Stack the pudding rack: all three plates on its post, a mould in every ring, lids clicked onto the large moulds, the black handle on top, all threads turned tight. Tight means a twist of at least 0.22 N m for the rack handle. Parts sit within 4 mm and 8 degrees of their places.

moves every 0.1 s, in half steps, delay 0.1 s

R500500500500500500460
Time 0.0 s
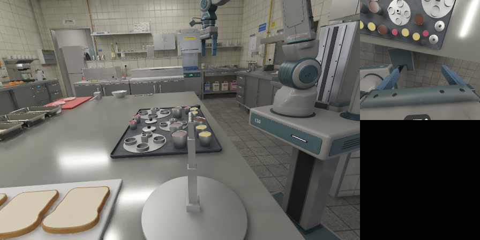C520 R539500498501600500470501595110e597426433

R487510502500502503460
R468524503499504508460
R443542506498504514467
R424558507497506520500
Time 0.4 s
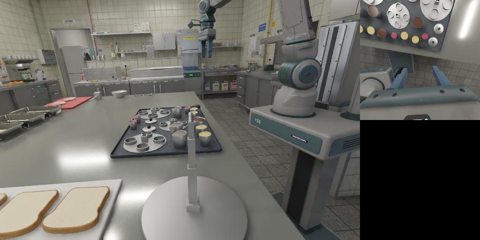C520 R535503498497600499472500596050e595427433

R414568509498510521500
R411570509497510524500
R411570509497510524500
R411570509497508524500
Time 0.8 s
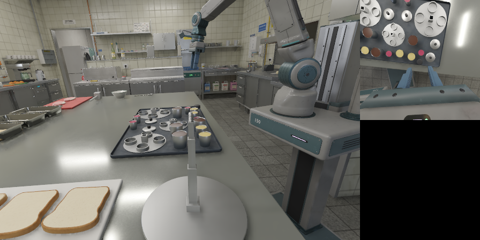C520 R517517500482598497478499597041e582431436

R409570510497508524500
R409568510497510524500
R410568512497510524500
R409568510497510524500
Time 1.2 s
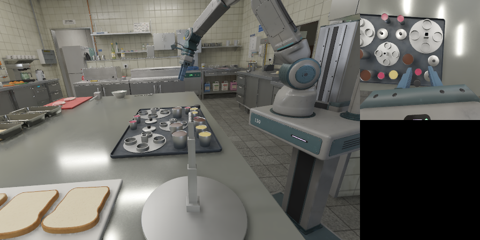C520 R498532502466594497485498599041e570438441

R410568512496510525500
R411568509496508525500e449546536
R412568511497508524500
R409568510497510524500
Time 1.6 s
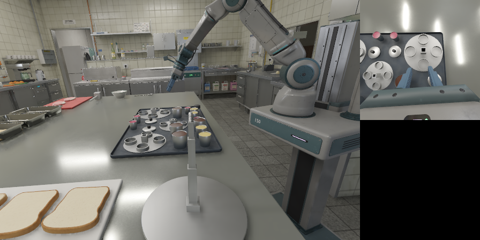C520 R478548505449586497492498600041e556449450

R415566511497510524500
R421566509497510527500
R437562508498508521500
R457560506
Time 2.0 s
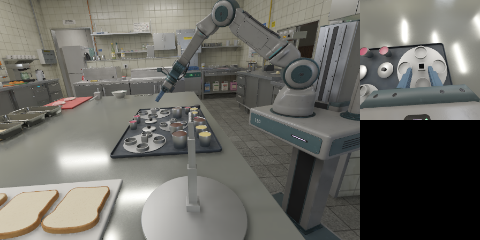C520 R461562507436577499499500600041e549461461

R477542502
hold
hold
R500498500
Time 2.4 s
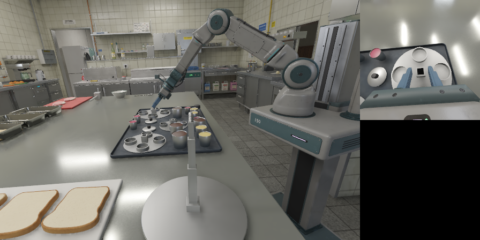C520 R459568507435576500499500600041e546465463

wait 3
R500500500
hold
hold
R500502500
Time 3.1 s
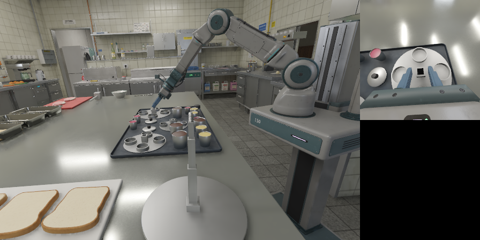C520 R458568507435576500499500600041e546466463

R497514500498500501500
R496528501
R497532502
R500530500
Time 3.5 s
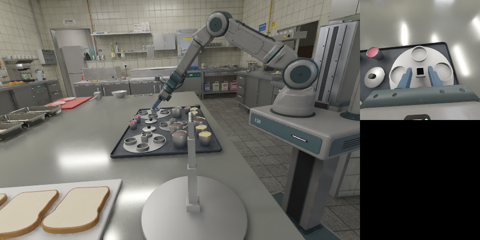C520 R458572508434575499499501600041e545468464

R500522497
R502516499
R500508500
hold
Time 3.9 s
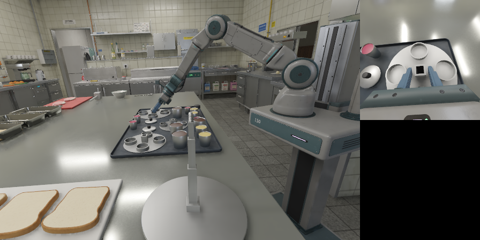C520 R458576507434575499499501600041e544470466

R500500500
hold
R501500502500500500460
hold
hold
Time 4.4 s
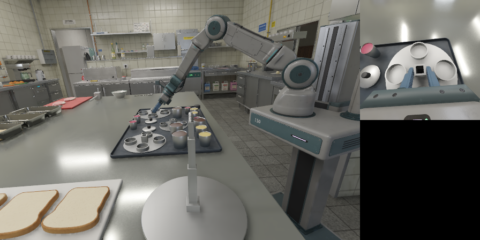C520 R458576508434575499499501600027e544471466

hold
R500496500
R500474497
R501450492
R506426474500494500500e516454464
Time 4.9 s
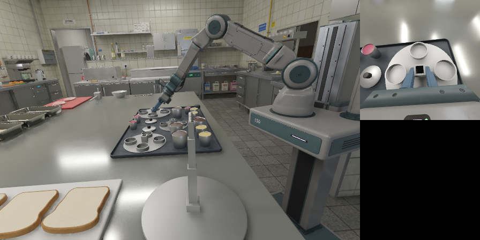C520 R458572507435576499499501600027e545468464

R510420451500490500500
R516432425500482500500
R521446405501476502500
R523458393500474500500
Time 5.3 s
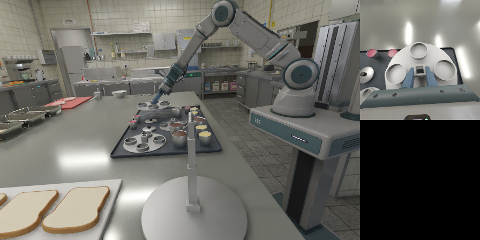C520 R461558493435576492487500599027e551456456

R523462391498476501500
R523466391498474501500
R523466391500474500500
R526464391500474500500
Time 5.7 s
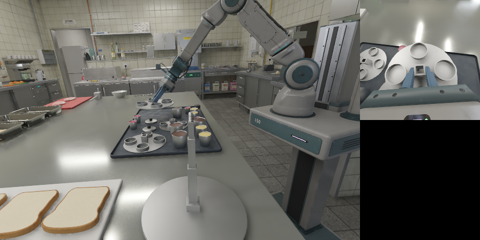C520 R465552473437576481472501596027e556449450

R526464388500474500500
R526464391498474501500
R523464391498474501500
R524464392500476500500
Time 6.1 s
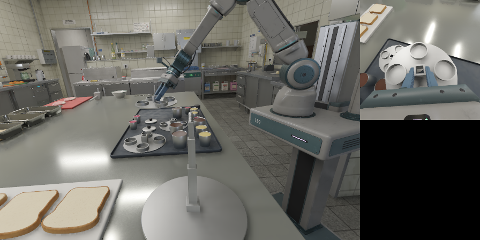C520 R471544447443576468453501588027e565440441

R526464394500476500500
R526464391498474501500
R527464393498474501500
R527464393500474500500
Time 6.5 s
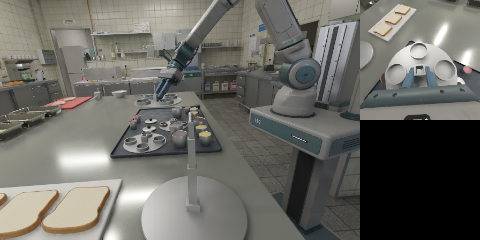C520 R476537425449576459438501578027e572436434

R527464393500476500500
R526464394498476501500
R526464394498476501500
R527464396500474500500
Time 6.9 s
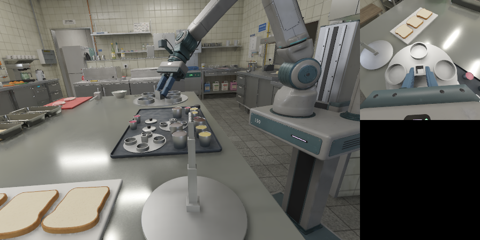C520 R481531405456576451426501567027e576433429

R527464393500474500500
R526464394498476501500
R527464396498476501500
R528464394498474501500e508498470
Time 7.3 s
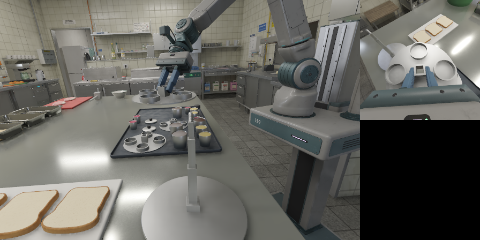C520 R487523380467576444414501551027e580431423

R528464394498474501500
R528464394500476500500
R527464396500476500500
R527464396498476501500
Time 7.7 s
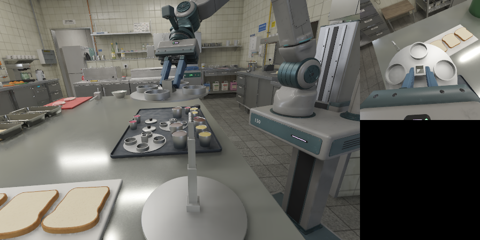C520 R492516358478576439406501535027e580432417

R528464397498474501500
R529464396498474501500
R529468399498476501500
R526486408498478501500
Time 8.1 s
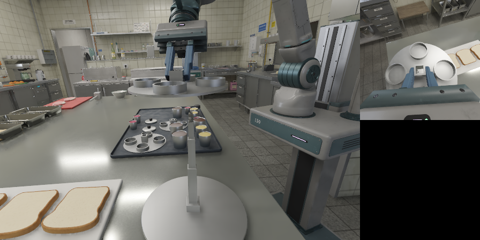C520 R497510338488576436402500519027e579433413

R520506425500480500500
R511530450499486498500
R506544474
R503532493
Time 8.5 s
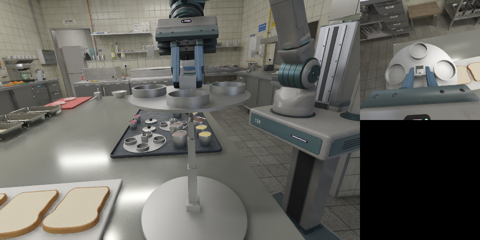C520 R501515324496576435400501506027e572437406

hold
hold
hold
hold
hold
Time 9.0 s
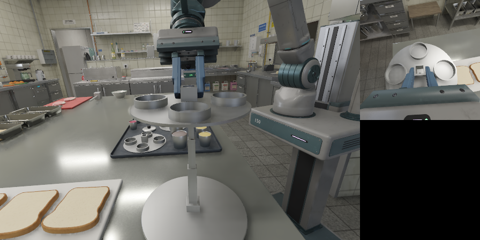C520 R501517324496575434400501507027e571437406

hold
R501496502
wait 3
R504508502
R507520503498502501500
R504528502
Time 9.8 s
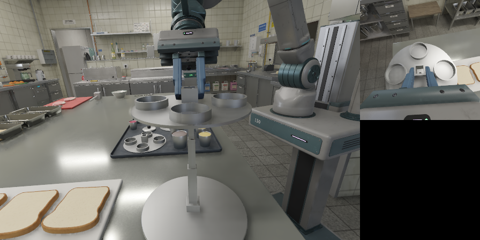C520 R502519324495575434400500507027e571437406

R501530502
R501536502
R501544502
R501548502
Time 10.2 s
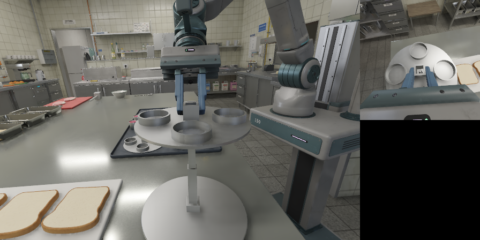C520 R502527324495575434400500508027e568439406

R500548503
R501552502
R500556500
R501556502e471522491
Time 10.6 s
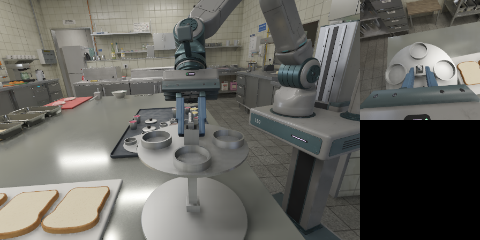C520 R502537324495575434400500507027e564442406

R501550502
R501538502
R501526502
R500518503
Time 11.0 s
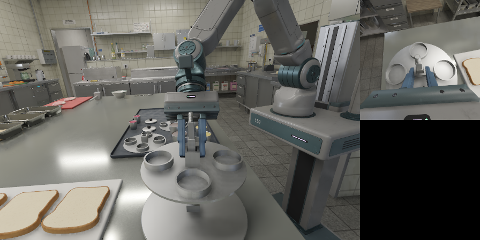C520 R502547324495575434400500508027e558447405

R501512502
R500508500
hold
hold
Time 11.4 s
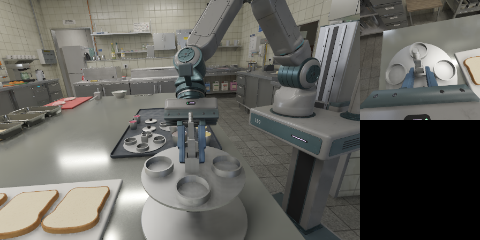C520 R502550324495575434400500508027e557448405

hold
R500512500
R501530502
R501546502
R501552502
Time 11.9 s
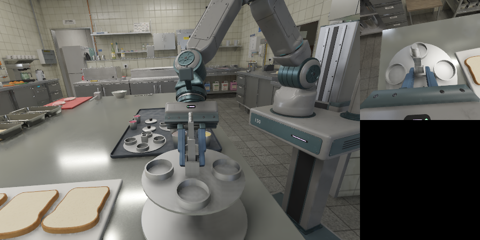C520 R502553324495575434400500508027e555449405

R501552502
R501550502
R501540502
R501530502
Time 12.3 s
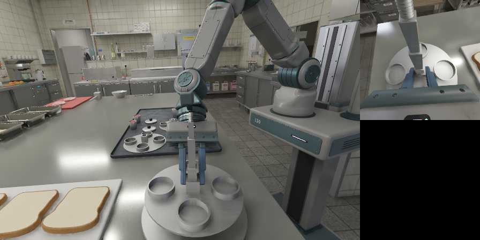C520 R502564324495575434400500508027e548456406

R500520500
R500512500
R500504503
hold
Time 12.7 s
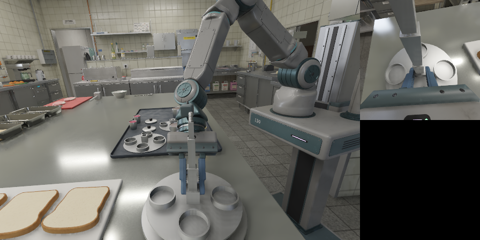C520 R502569324495575434400500507027e544459407

hold
R500506500503500500512
hold
hold
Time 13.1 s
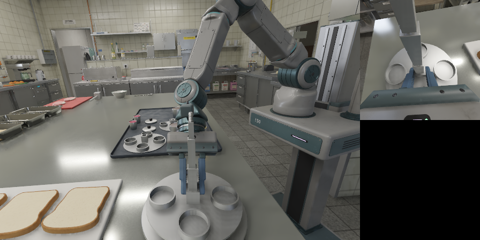C520 R502569324495575434400500507039e544460406

hold
R502488506
R499468513
R497456534503506498500
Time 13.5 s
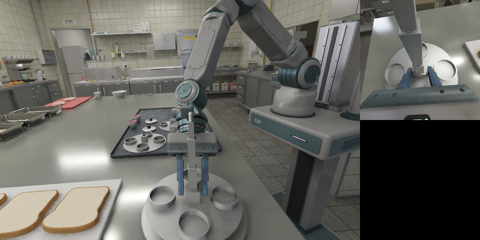C520 R502569324495575434400500507039e545459406

R493458563515516494500
R491470587526524489500
R490482600530526486500
R490492610530528486500
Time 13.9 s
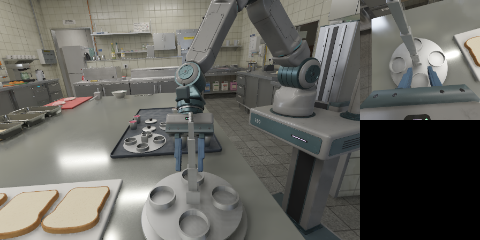C520 R500560339492583445402504520039e557447404

R487496614531528488500e544474479
R491494612531526488500e535482477
R492494611530526486500e528488480
R490494615530528486500
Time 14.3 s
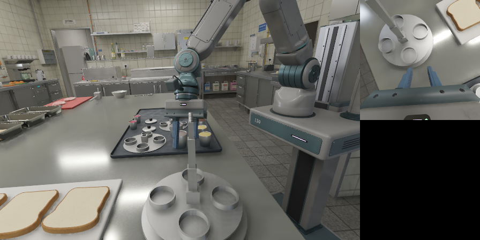C520 R499559359491592463407506537039e564443402

R490494615532528487500
R494496612532528487500
R494498609534528486500
R494508595528524488500
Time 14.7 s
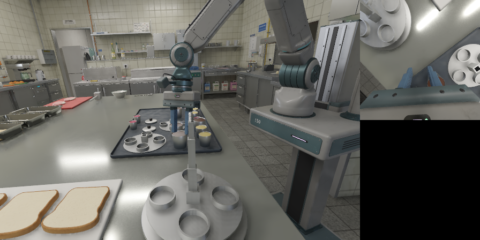C520 R497558386496599488419504559039e566443398

R494524571519516492500
R497528544509508496500
hold
hold
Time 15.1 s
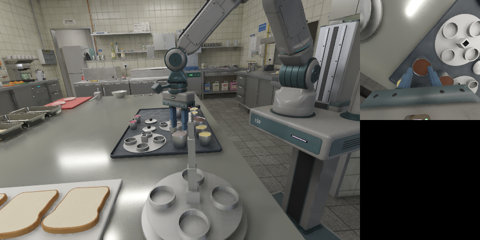C520 R496562399501600499426501567039e563446397

R500500500
hold
hold
R500500500500500500536
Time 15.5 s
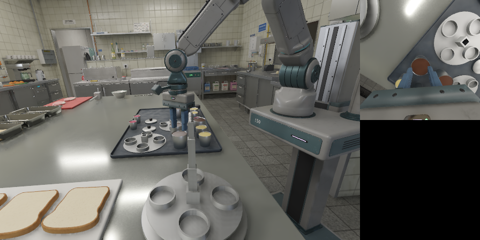C520 R496562399501600499426501567039e563446397

hold
hold
hold
R500502500
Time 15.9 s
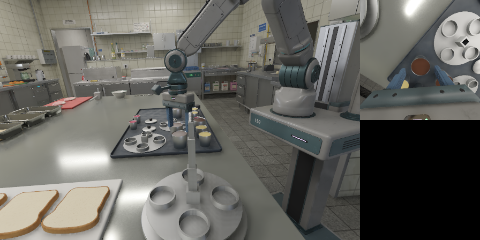C520 R496562399501600499426501567075e563446397

R500514503
R498528504503502500500
R500534503
R500532500
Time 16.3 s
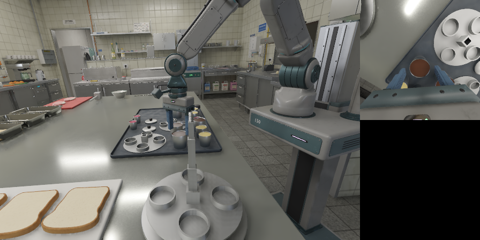C520 R496566399500600500426500567075e561447396

R500524500
R500518500
hold
hold
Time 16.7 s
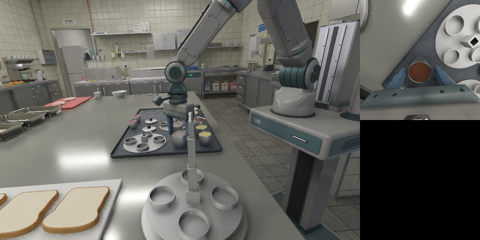C520 R496571399500600501426500568075e558450395

hold
R500500500500500500460
R500500500500500500460
R500500500500500500460
R500500500500500500490
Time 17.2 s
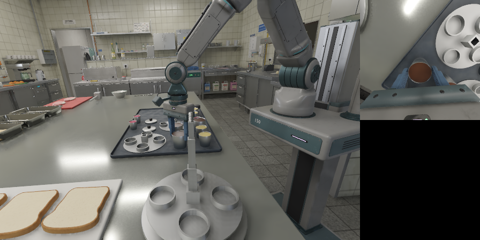C520 R496571399500600500426500568057e558450395

R498488497500500500490
R496466488498500501490e517488493
R487452465498498501500
R477452436
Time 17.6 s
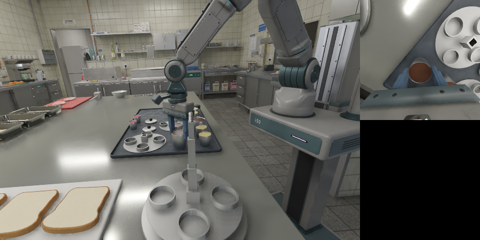C520 R495566398500600500426500567056e561448394

R463464413
R459474404
R459480400500498500500
R459482397
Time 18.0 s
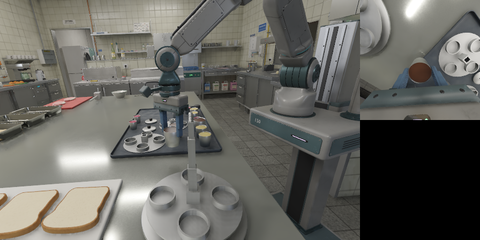C520 R488559380500600500426500567056e560453386

R459482397
R459482400498498501500
R460482401
R460482401
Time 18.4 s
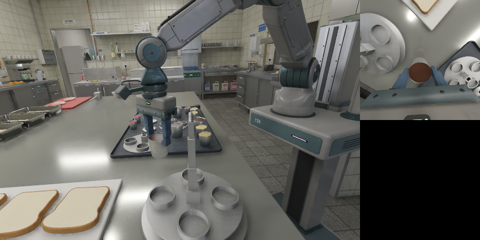C520 R479556358500600500425500566056e556462378

R467482398499498498500
R479484395
R505486396498498501500e497552458
R534490403
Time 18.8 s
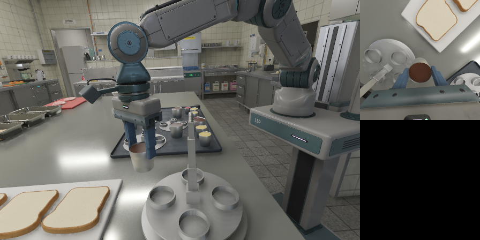C520 R473552337501600500424501565056e552476371

R561492410
R577494426500498500500
R586498434
R588502438
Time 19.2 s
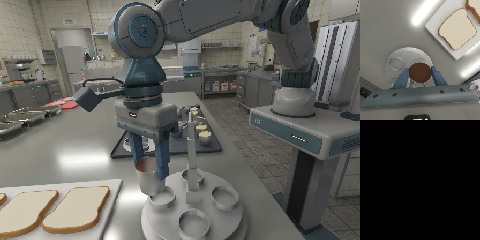C520 R484551321500600500423500564056e558475365

R575512447
R556528461500498500500
R531528478
R513514491
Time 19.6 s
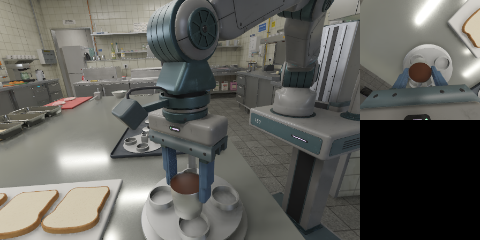C520 R499554309500600500423500564056e568471359

hold
hold
hold
hold
R497508502
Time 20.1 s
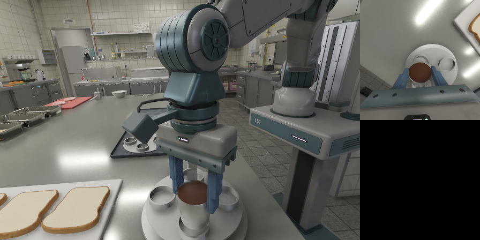C520 R501556308500600500423500563056e568471359

R493518505
R495524503
R500522503
R501518502
